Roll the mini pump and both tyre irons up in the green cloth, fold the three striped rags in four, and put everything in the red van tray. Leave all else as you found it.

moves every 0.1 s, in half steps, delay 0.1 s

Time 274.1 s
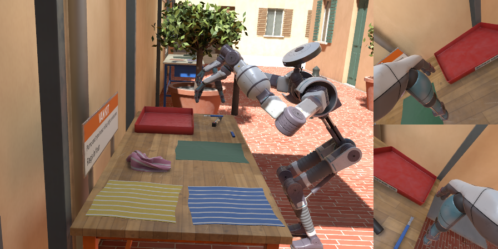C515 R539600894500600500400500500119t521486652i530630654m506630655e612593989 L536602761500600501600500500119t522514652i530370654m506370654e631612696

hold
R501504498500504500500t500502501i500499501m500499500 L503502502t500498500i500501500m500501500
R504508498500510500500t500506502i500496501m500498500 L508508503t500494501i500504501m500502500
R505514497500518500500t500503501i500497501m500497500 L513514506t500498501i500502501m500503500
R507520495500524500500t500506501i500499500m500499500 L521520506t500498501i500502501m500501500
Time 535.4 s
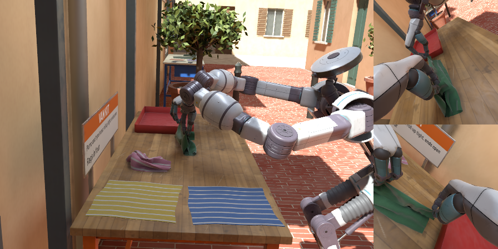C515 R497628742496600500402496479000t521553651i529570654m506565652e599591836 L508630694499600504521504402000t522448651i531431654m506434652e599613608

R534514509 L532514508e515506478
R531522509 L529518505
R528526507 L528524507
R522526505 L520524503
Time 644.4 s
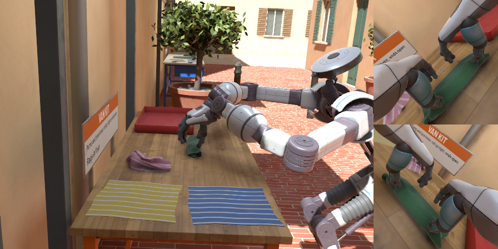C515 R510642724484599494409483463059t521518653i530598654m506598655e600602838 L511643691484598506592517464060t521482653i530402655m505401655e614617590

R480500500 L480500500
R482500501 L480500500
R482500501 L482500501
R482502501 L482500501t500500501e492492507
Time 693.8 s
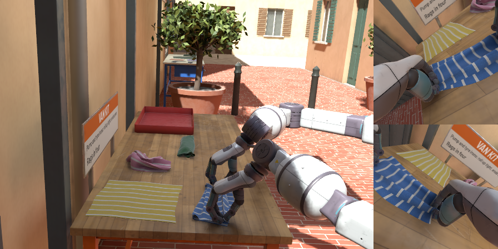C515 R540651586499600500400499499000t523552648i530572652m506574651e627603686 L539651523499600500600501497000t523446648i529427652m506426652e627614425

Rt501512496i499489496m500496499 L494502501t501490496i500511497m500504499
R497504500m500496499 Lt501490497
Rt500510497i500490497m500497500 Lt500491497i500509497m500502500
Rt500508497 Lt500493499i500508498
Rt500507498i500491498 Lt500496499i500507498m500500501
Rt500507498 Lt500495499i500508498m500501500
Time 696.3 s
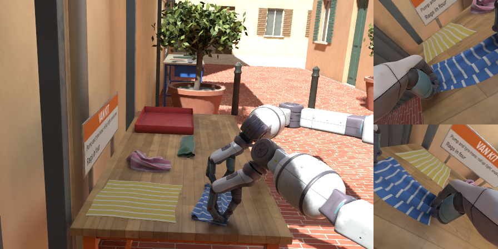C515 R539650587499600500400499500000t524552651i530571655m506567653e627602685 L537650523499600500600501497000t523446651i529429654m506433652e626614425

R498490499 L498488499t502482492i500517493
R498486499 L498484499
R500484500 L497482500
R499482502 L499482502
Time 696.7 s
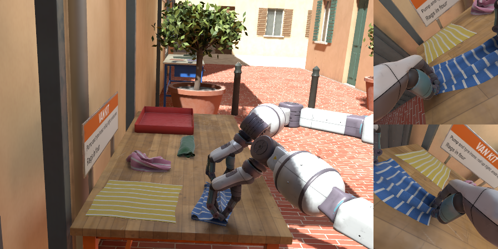C515 R539647586499600500400499499000t524552651i530571655m506566653e626601685 L537647523499600500600501497000t523446651i530429654m506434652e626613426

R497482500 L499484502
R498484499 L498484499
R498484499 L498486499e498486499
R498486499e500488500 L500488500
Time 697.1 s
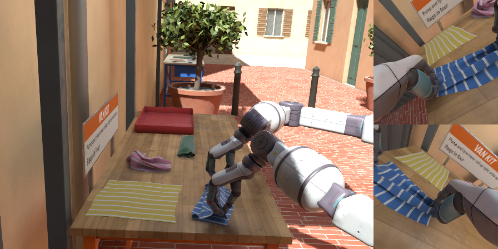C515 R538644586499600500400499499000t524552651i530571655m506566653e626600685 L537644523499600500600501497000t523446650i530429654m506434652e625611426

R500492500 L500490500
R500496500
hold
hold
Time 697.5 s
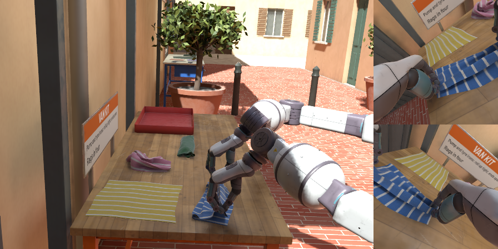C515 R538642586499600500400499499000t524552651i530571655m506566653e626599685 L537642523499600500600501497000t523446650i530429654m506434652e625610426

hold
R497494500 L493496502
R494490501500502500500 L486490502500502500500
R490484503500504500500 L478482503500504500500
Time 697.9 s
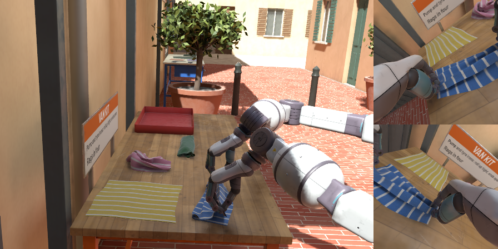C515 R537641586499600500400499500000t524552651i530571655m506566653e626598684 L535641523499600500600501496000t523446650i530429654m506434652e625609427

R488480503500504500500 L472480503500504500500
R486476502500504500500 L471478505500504500500
R485478503500504500500 L471478505502506501500
R485478503500504500500 L469476504502506501500
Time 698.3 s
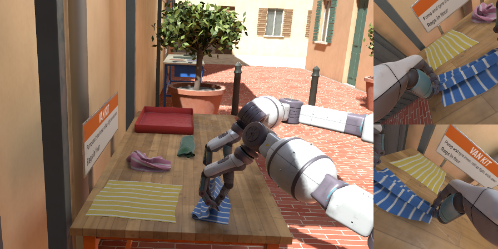C515 R534637587499600500400499503000t524552651i530571655m506566653e624596683 L529637524499600500600501492000t523446650i530429654m506434652e622607430

R486478502500504500500 L469476504500504500500
R484478500502504501500 L468476505499504502500
R484478500502504501500e491482488 L468478505499506502500
R484478500500504500500 L469480504500506500500
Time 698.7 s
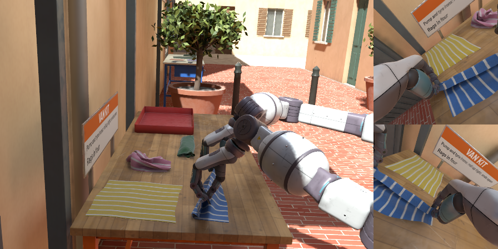C515 R531632587499600500400499506000t523552651i530571655m506566653e623594680 L522632525499600500599501489000t522446650i530429654m506434652e619605434

R485478503500506500500 L469478504500506500500e489486517
R485480503500506500500 L468476505502506501500e489484517
R483478502500504500500 L468478505502506501500e488488519
R484480500500504500500 L471482505500506500500e487490520
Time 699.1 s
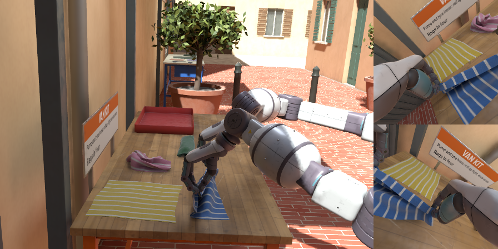C515 R528627588500600500400500510000t523552651i530571655m506566653e621591678 L515627526500600500599501484000t522446650i530429654m506434652e616602439

R484478500499506502500 L471480505499506502500e487488520
R486482502 L475482503499506502500e489490517
R492488501502502501500 L482488504e493494512
R496494502 L492494501502502501500
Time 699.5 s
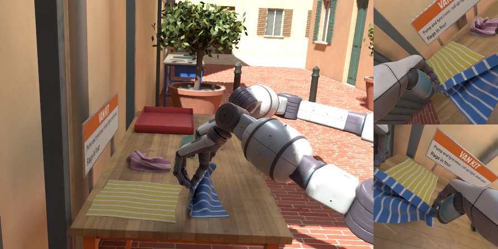C515 R525623588499600500401499513000t523552651i530571655m506566653e620589676 L509623527499600500598500480000t522446650i530429654m506434652e613600443

hold
R500500500
L500500500
hold
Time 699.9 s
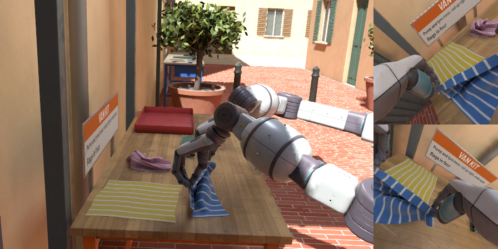C515 R525623588499600500401499513000t523552651i530571655m506566653e620589676 L509623527499600500598501480000t522446650i530429654m506434652e614600442

hold
hold
hold
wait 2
R492506504 L499502504
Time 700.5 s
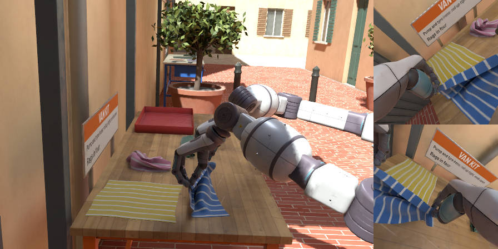C515 R525623588499600501401499513000t523552651i530571655m506566653e620589676 L509623527499600500598501480000t522446650i530429654m506434652e613600442

R484512508498496499500 L497504508
R477520513498494499500 L494506513
R475526516500492500500 L494508518
R478530518500490500500 L494508521
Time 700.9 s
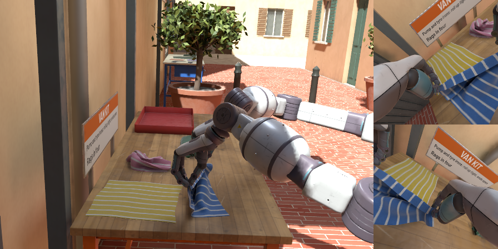C515 R520627590500600500400500509000t523552651i530571655m506566653e620592676 L508624530499600500598501480000t522446650i530429654m506434652e612601445

R485530516499490502500 L495508519
R492532517499492502500e512514517 L498508516
R499532517500492500500e514510518 L498510516
R509532515500490500500 L499510517500498500500
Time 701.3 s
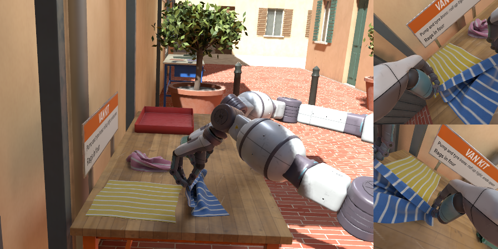C515 R518634594500600500400500502000t523552651i530571655m506566653e622595679 L507626534499600500598501480000t522446650i530429654m506434652e611602447

R516536515500490500500 L502510517500496500500
R519538515500490500500 L503510515500496500500
R519536512500490500500 L503512515500496500500
R517534511500492500500 L503512515500496500500
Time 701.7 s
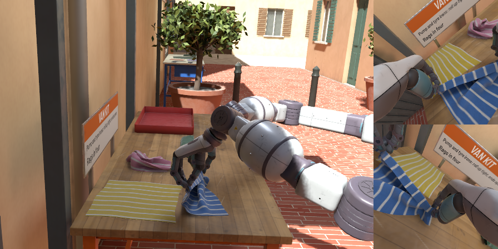C515 R522642597499600500400499494000t523552651i530571655m506566653e626600684 L508628537499600501598501483000t522446650i530429654m506434652e610603450

R514530508500492500500 L504512514500496500500
R508526506500494500500 L506514515500496500500
R505524504498496499500e507504508 L509514515
R503520502 L506512512500498500500
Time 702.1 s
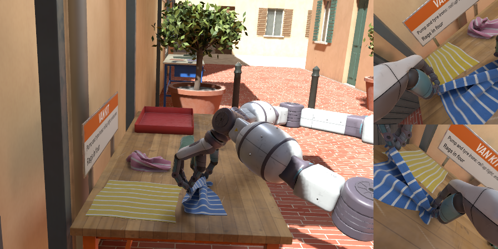C515 R524648598499600500401499490000t523552651i530571655m506566653e628602687 L509631540499600500599501485000t522446650i530429654m506434652e609604451

R502510501 L504508508
R502506501 L502504504500498500500
hold
R500504500 L500500500
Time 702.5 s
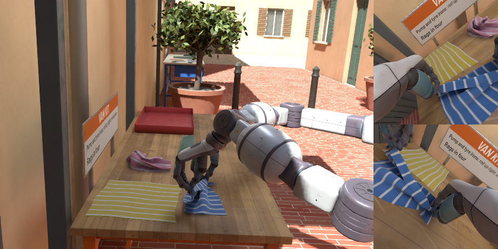C515 R524649599499600500401499489000t523552651i531571655m506566653e628602687 L510632541499600500599501487000t522446650i530429654m506434652e609605451

hold
L500500500
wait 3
Rt501518493i499483494
Rt499508497i499489496m500499500
Rt498494501i499499499m500506501
R500502500t498489502i499503500m500508502
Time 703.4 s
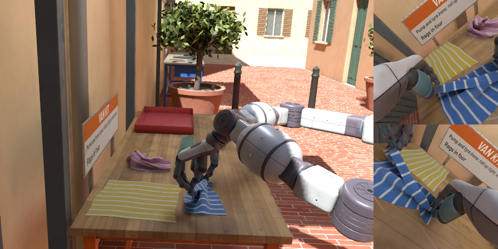C515 R524649599499600500401499489000t523551652i530571654m506568653e628602687 L510632541499600500599501487000t522446650i530429654m506434652e609605451

R500500500t498490502i500503500
R500496500t499490501i500507500m500506501
R500494500t500496500i500504500m500503500
R500492500t500496500i500505500m500505500
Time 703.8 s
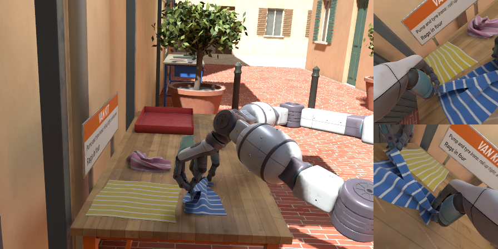C515 R524649599500600500401500489017t521539653i530577654m506576655e628602687 L510632541499600500599501487000t522446650i530429654m506434652e609605451

R500490500t500499500i500501500m500502500
R500490500t500496500i500504500m500505500
R502490501t500497500i500502500m500502500
R502488501t500495500i500505500m500505500
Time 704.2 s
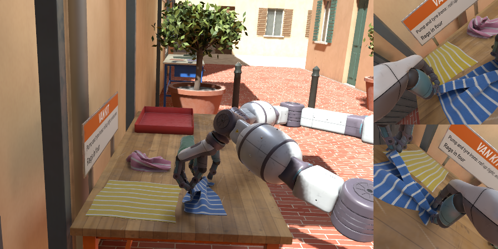C515 R524647599500600500401500489024t521536653i530580654m506581654e628602688 L510632541499600500599501487000t522446650i530429654m506434652e609605451

R502486501t500498500i500502500m500502500
R502486501t500496500i500504500m500504500
R503486502m500502500
R502490501t500497500i500503500m500503500
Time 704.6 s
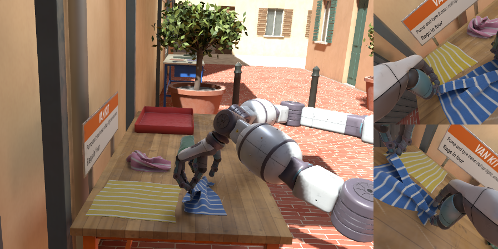C515 R525644599500600500401500489032t521532653i530584654m506585655e629601688 L510632541499600500599501487000t522446650i530429654m506434652e609605451

R503494500
hold
R500498500
hold
hold
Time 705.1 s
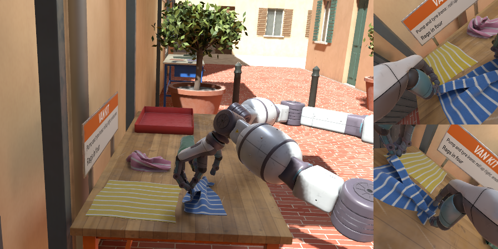C515 R525643599500600500401500489035t521530653i530586654m506586655e629600688 L510632541499600500599501487000t522446650i530429654m506434652e609605451

L495500496
L492500491500502500500e500490497
L487498487e502494497
L484496482500504500500e502498497
